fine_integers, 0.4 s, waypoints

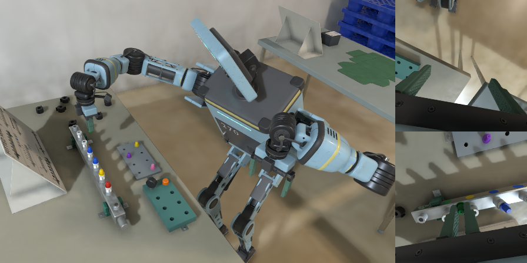R 554 -441 144, -1 1 -100, 27 96 1, 12. L 382 290 257, 0 1 -100, 0 100 1, 110. Base. Camera 1110 589 994, -62 -51 -60, -68 73 8
55364,-44063,14368,-4206,-30998,-185,1237,38169,29035,25695,-2,-31403,-86,11000,0,0,0

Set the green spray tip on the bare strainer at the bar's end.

57654,-49396,15042,-4220,-31018,-12,937,38196,29030,25698,7,-31404,21,11000,-28,-33,0
